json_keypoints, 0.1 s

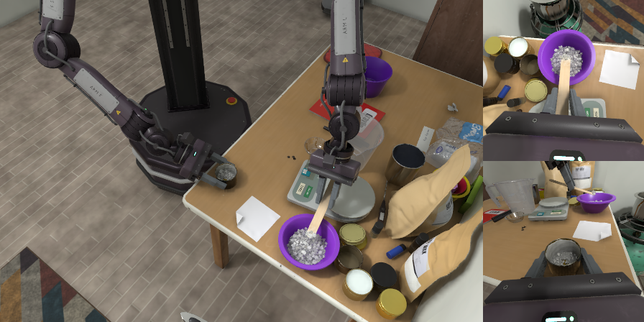R 506 92 26, 42 82 -37, 89 -46 0, 62. L 676 322 101, 41 -18 -90, -65 -75 -14, 23. Camera 1148 33 918, -61 10 -79, 16 99 0
{"right": {"points": [455.4, -7.2, 71.5, 469.8, 110.5, 26.5, 542.5, 73.2, 26.5]}, "left": {"points": [627.5, 343.6, 208.4, 662.7, 306.0, 97.9, 690.1, 338.0, 104.0]}}

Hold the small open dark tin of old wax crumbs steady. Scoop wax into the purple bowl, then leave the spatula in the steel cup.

{"right": {"points": [455.0, -7.2, 71.5, 472.1, 109.1, 26.5, 539.7, 74.3, 26.6]}, "left": {"points": [637.7, 320.1, 216.7, 674.7, 311.2, 102.5, 688.5, 324.7, 107.6]}}
